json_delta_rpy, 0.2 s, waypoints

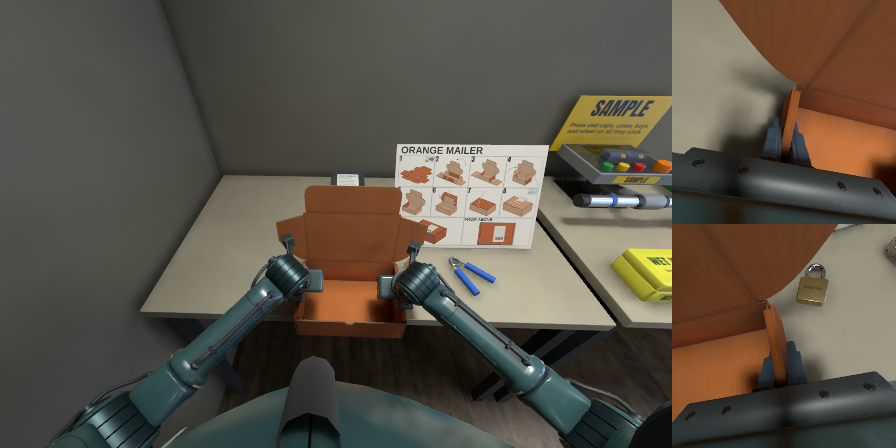R 480 -181 25, 49 -5 -87, -10 -99 0, 10. L 504 49 43, 51 -5 -86, -9 -100 1, 9. Base. Head -4 43. Camera 111 -6 609, 73 -5 -68, -7 -100 0

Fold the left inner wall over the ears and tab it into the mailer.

{"right": {"position": {"x": -0.3, "y": -3.2, "z": -3.7}, "rotation": {"roll": 0.0, "pitch": -0.5, "yaw": 0.2}, "grip": 0.08}, "left": {"position": {"x": 1.4, "y": 2.7, "z": -9.9}, "rotation": {"roll": 0.6, "pitch": 1.0, "yaw": 1.0}}, "base": {"forward": -0.1, "left": 0.1, "turn_left": 0.0}}
